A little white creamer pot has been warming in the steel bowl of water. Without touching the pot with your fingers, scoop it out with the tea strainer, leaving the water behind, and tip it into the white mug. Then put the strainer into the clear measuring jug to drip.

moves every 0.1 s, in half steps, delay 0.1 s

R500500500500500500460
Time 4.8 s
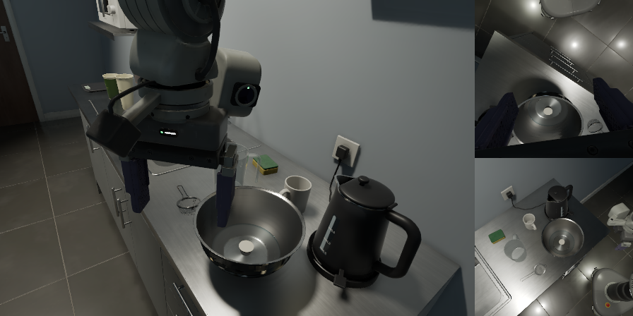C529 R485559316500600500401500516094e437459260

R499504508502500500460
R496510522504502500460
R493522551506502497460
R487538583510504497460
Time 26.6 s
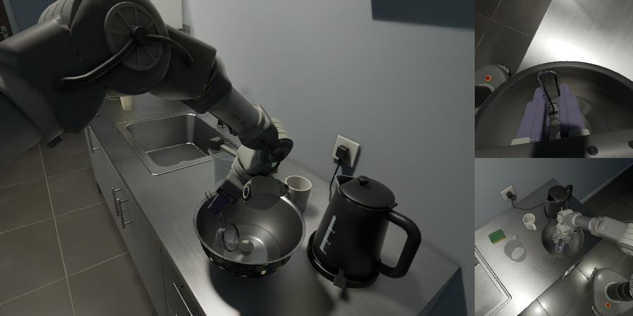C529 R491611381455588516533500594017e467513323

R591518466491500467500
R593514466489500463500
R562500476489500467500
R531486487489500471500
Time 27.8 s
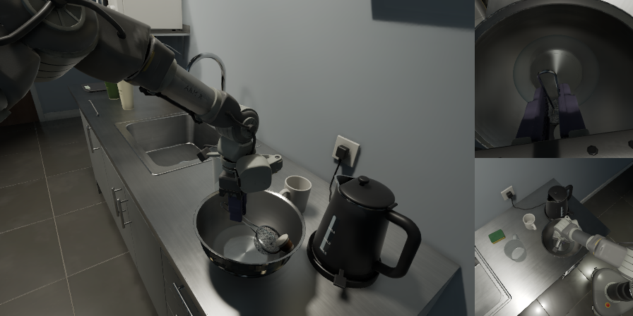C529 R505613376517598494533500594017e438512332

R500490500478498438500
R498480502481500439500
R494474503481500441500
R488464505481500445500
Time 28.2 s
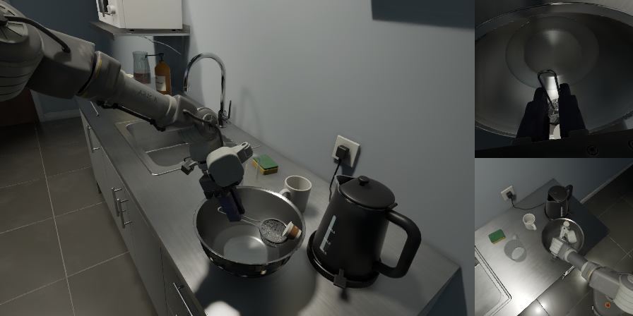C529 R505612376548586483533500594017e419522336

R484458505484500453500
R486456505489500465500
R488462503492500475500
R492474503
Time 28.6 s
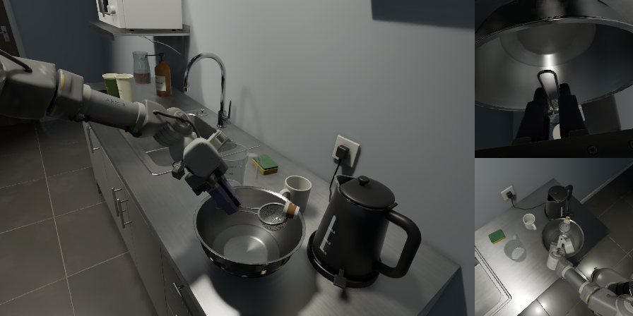C529 R503606377567571477533499594017e408530336

hold
hold
hold
hold
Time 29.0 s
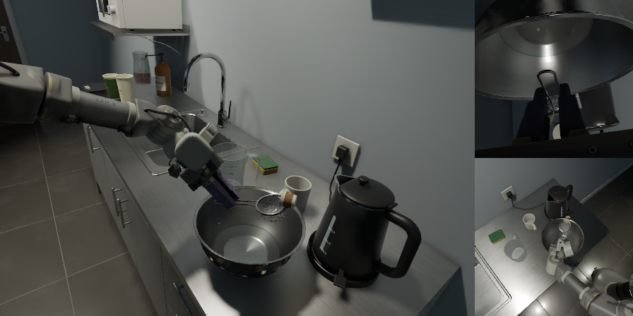C529 R502603377570567476533500594017e406531336

hold
R500496498498500496500
R502494498497500492500
R504490498495500484500
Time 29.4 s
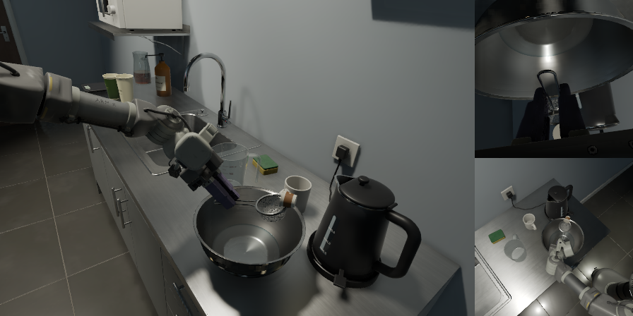C529 R502603377570567476533500594017e406531336

R506484497492500477500
R508480497489500471500
R510474497487500465500
R514472495486500461500
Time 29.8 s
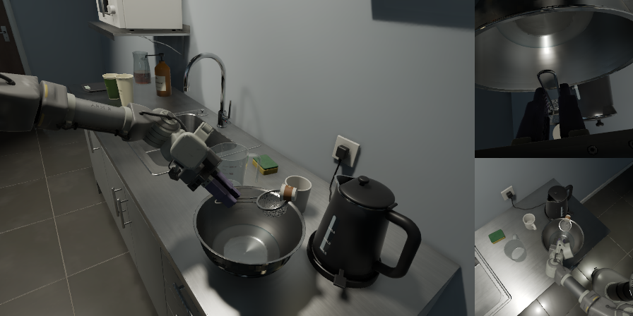C529 R503601377576559473533500594017e403536336

R516470495486500461500
R516470495487498463500
R516472495489498467500
R514478495492500473500
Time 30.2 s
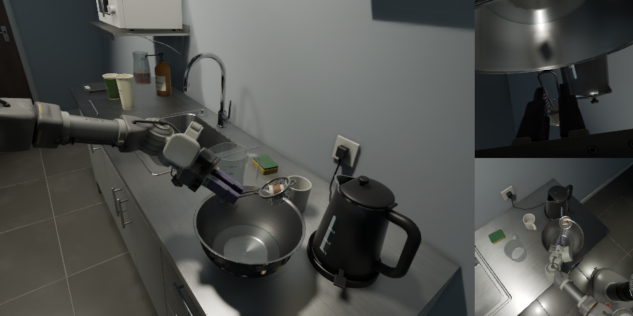C529 R506597376587539470533500594017e398549336

R510484495494500480500
hold
hold
hold
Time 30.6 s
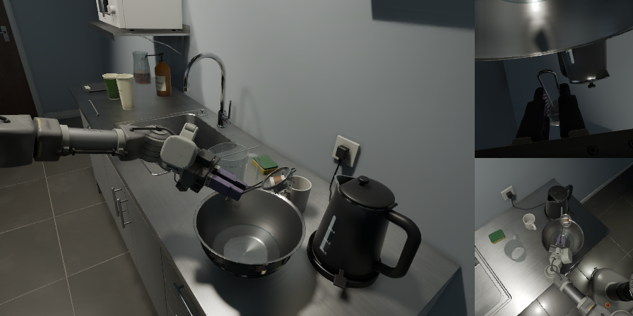C529 R507594375590529469533500595017e398553335

hold
R504498504496496502500e500504500
R509498511491488507500
R520496522483476516500
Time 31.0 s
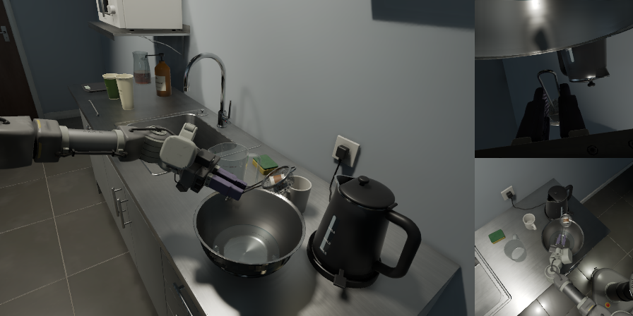C529 R507594376591529469532501595017e398553335

R531494533476464524500
R544488542471454533500
R553488549467448537500
R559490553465444537500
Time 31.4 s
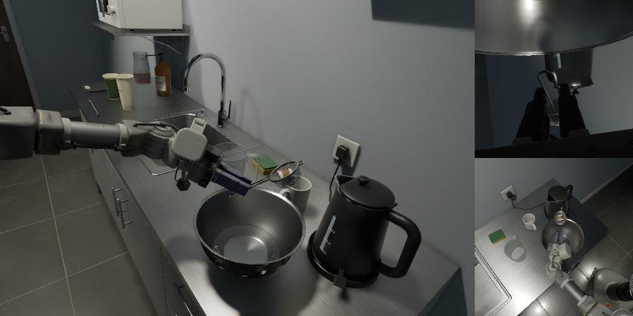C529 R512593381591537481513516598017e402543337

R563496555463442539500
R569508556463442539500
R575518557465442539500
R580530559467442537500
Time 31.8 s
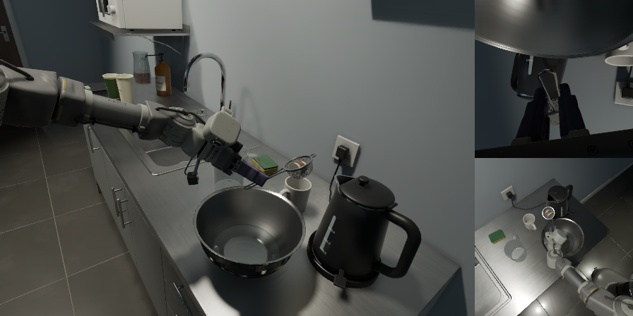C529 R522594389584554498480535591017e418528338

R580538559469444537500
R577542557471448535500
R573540554475454530500
R562530545482464524500
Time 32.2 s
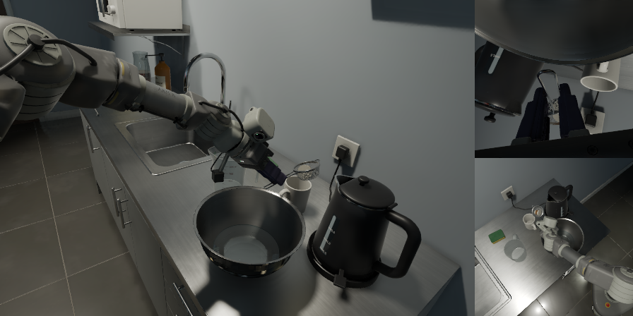C529 R534600398571570508448544574017e443525336

R545522532487474517500
R528510520495484510500
hold
hold
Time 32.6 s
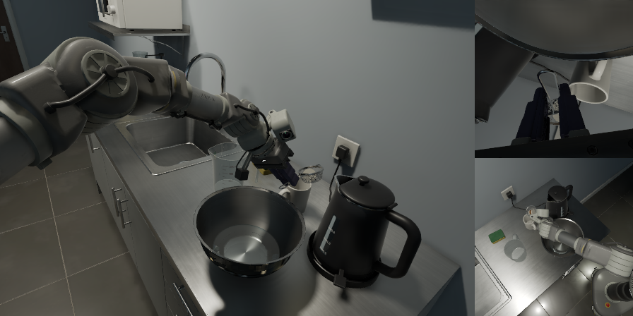C529 R541604403563577512435543562017e455528334

hold
hold
R504498496496496498500
R507498493490490495500
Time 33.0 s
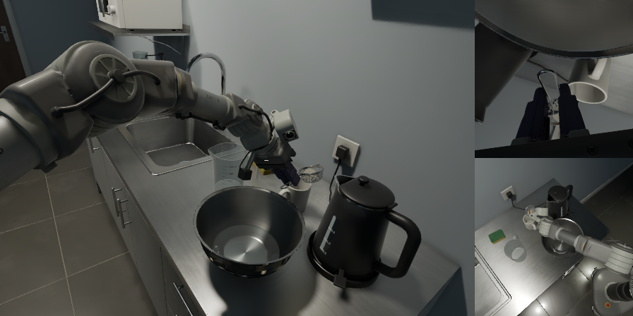C529 R541604403562577513434543562017e456528333

R515496489479478490500
R525496486470468483500
R533492485462458479500
R539490484456452476500
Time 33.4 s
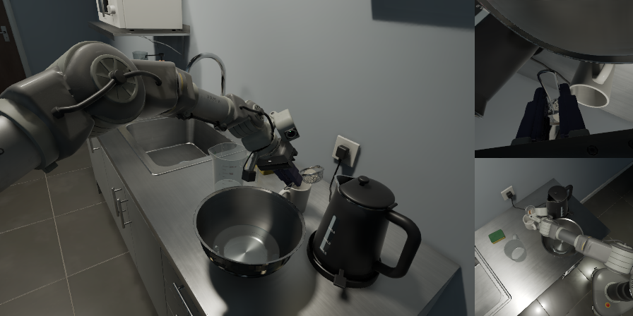C529 R544603402565575512430553548017e456529333

R539486488452450474500
R539484490451448472500
R534482499451450470500
R528480503451454470500
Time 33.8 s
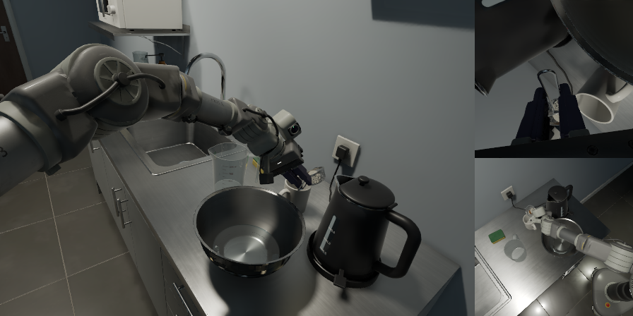C529 R549602400571570511429568518017e457529333

R521478510451458470500
R517478513451460470500
R514476517451460468500
R510476519451462468500
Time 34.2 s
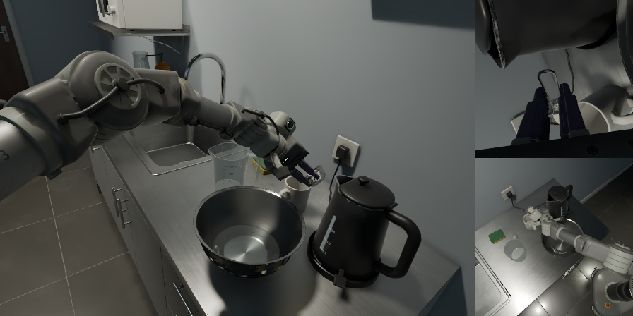C529 R554598401579560512443579478017e456532334

R504476522453466466500
R496476524455470464500
R488474525456474462500
R482476526458476462500
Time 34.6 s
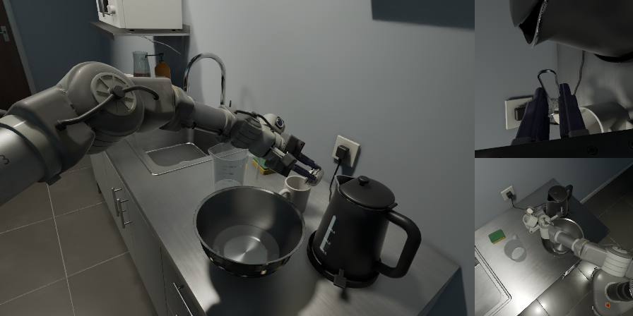C529 R554595404586549513464578449017e453537336

R476478526460480459500
R472484525462482457500
R470486523466486457500
R468490521470488458500
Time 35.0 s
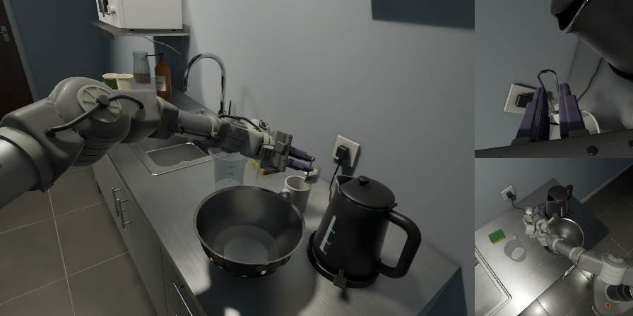C529 R551592408594532514487570430017e446544338

R473494516477492466500
R481496510484494475500
R488498505
hold
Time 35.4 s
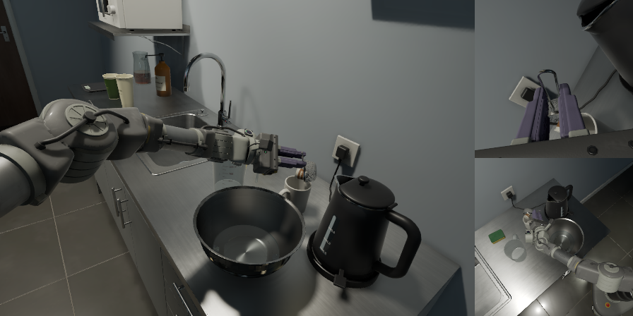C529 R547591411597517516502561421017e442550339

hold
hold
hold
hold
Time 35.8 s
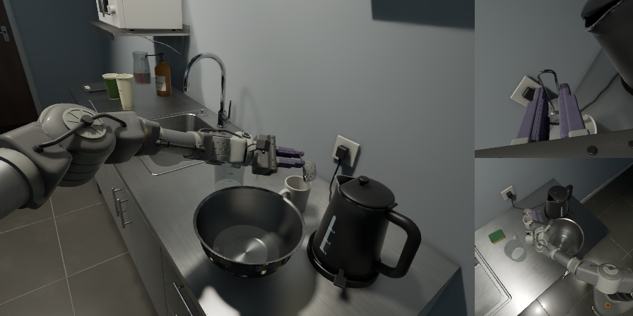C529 R547591411597516516503561420017e441551339

hold
R500498500
R500492500498498500500
R500482500496494498500
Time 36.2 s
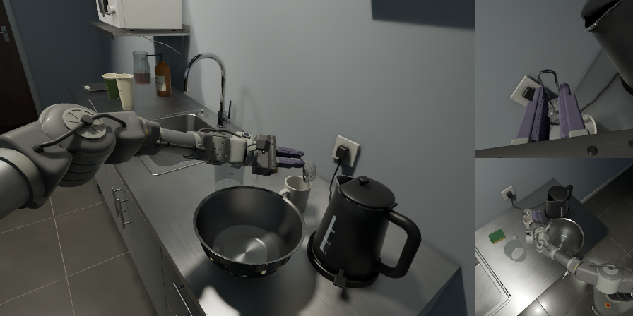C529 R547591411597516516503561420017e441551339

R500460504490484499500
R501430506484474499500
R497402512476462500500
R486384519468450501500
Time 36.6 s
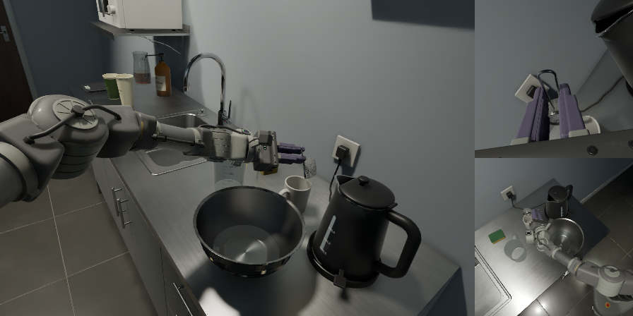C529 R547585412596517524511556418017e436543340

R469388531462440501500
R448406543458434502500
R425430555456432500500
R404452567456430500500
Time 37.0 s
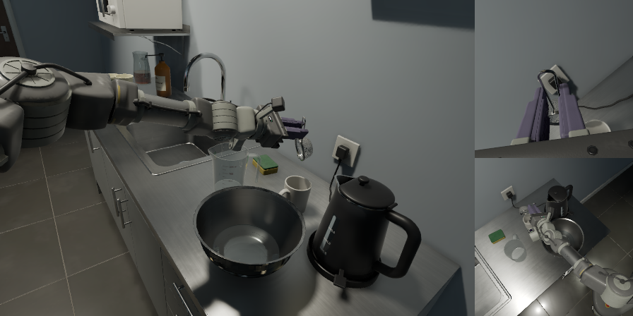C529 R543570416586523546534542416017e428535339

R386468576456428500500
R379476583456426500500
R375484586456426500500
R372488590456426500500
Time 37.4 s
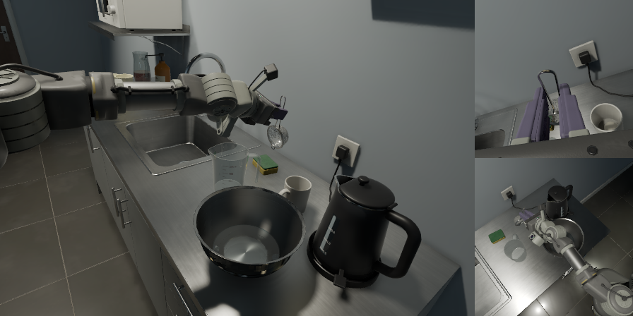C529 R525563429561539569567520429017e421537339

R373502588456428500500
R379524581460432502500
R402554567466444501500
R432586548478460502500
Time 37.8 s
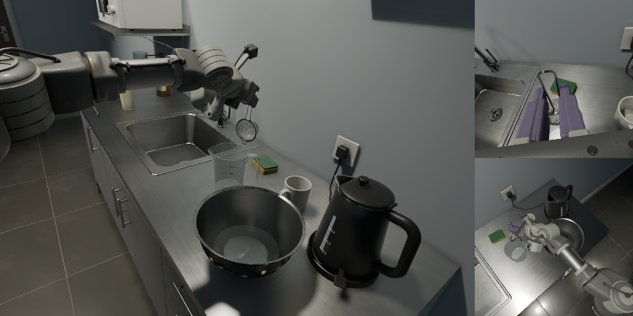C529 R509563440537554575587507451017e424534339

R462610529e525556508
R485624517
R495628510498496500500
R501628506
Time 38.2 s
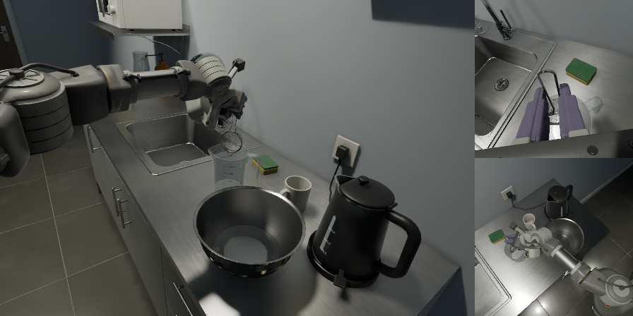C529 R500580447524562575594504467017e430543340

R503622506
R505610506
R505590508
R505568508
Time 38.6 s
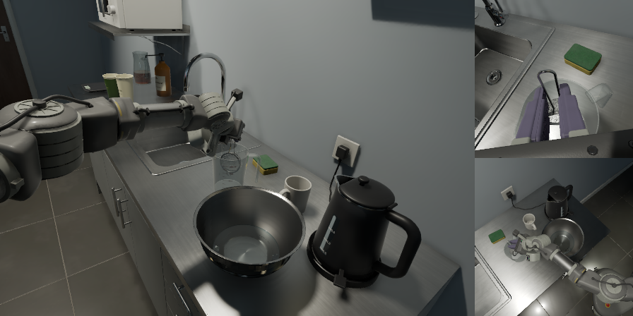C529 R501599448524562575594504467017e433552340

R505548508
R503530506
R500518504
R500508502
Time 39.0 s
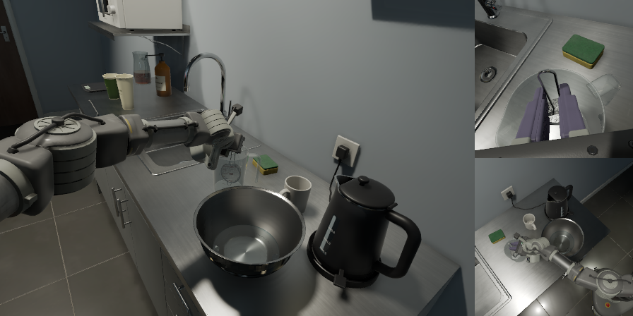C529 R501607450524562575594504467017e436556340

hold
hold
hold
R500502500500498500525
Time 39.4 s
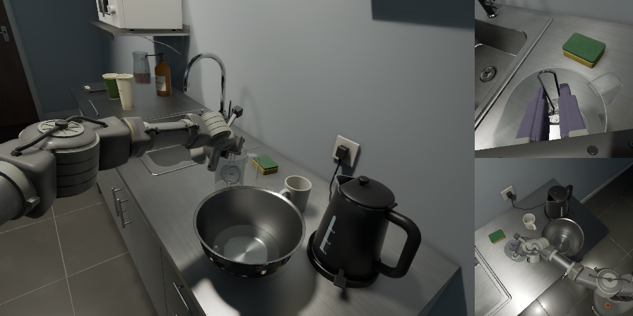C529 R501607450524562575594504467017e436556340

hold
hold
hold
hold
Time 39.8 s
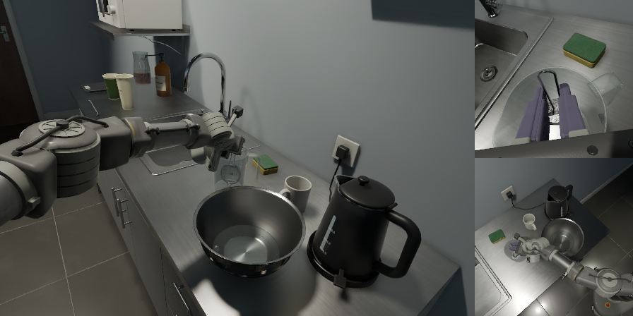C529 R501607450523562575595504468025e437556340

hold
R500494496
R497490492
R494478480
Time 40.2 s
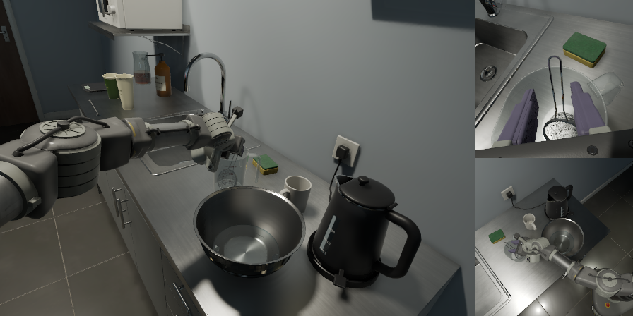C529 R501607450523562575595504468042e436556340

R489464467
R483448449
R478434432e403452499
R472428414
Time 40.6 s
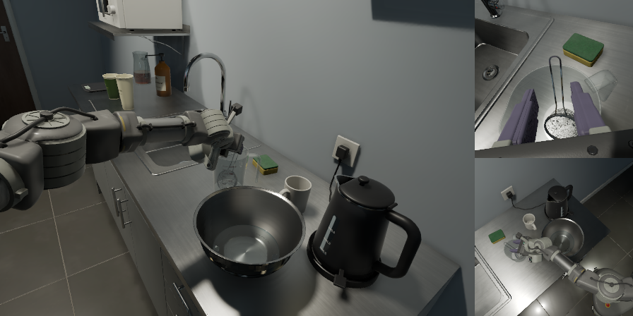C529 R500602445523562575595504468042e426550340

R467424399
R464426393
R464432393
R469442404
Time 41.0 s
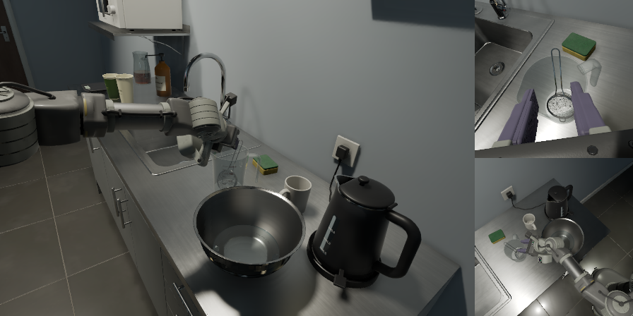C529 R495590430523561576595504468042e410541338

R475456426
R484472451e463480487
R492484473
hold
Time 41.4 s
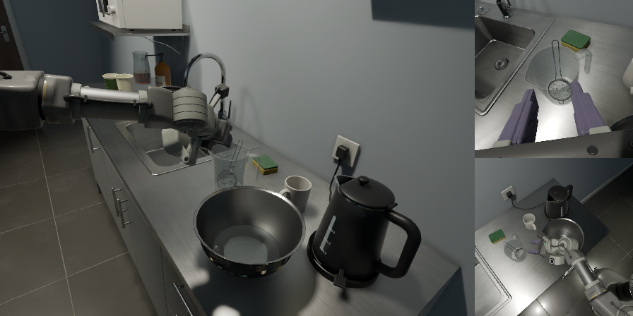C529 R491584418523562575595504468042e402536336

hold
hold
hold
hold
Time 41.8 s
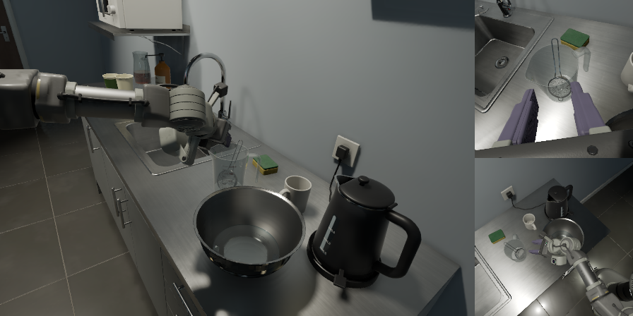C529 R491583417523562575595504468042e402536336

hold
R500500500
hold
hold
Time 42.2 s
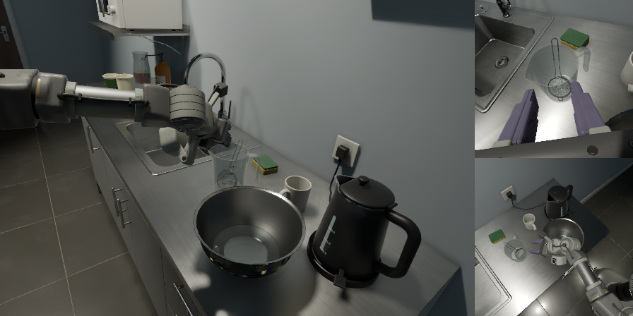C529 R491583417523562575595504468042e402536336

hold
hold
hold
hold
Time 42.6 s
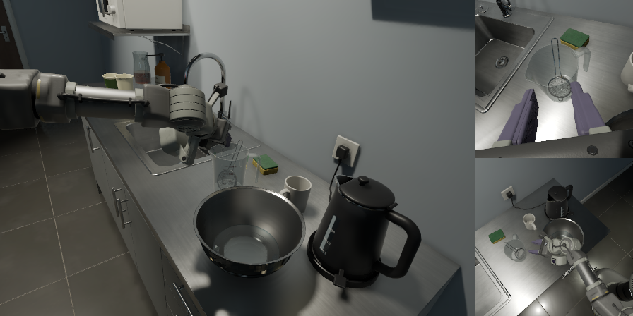C529 R491583418523562575595504468042e402536336

hold
hold
hold
hold
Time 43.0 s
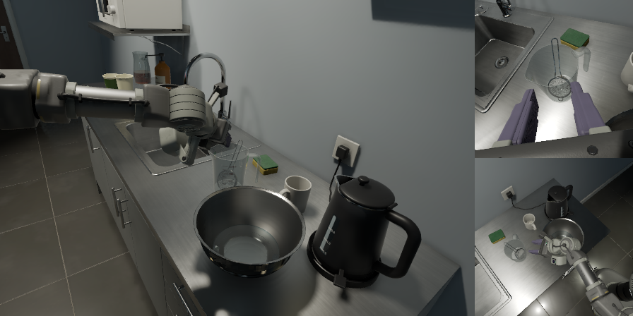C529 R491583418523562575595504468042e402536336

done
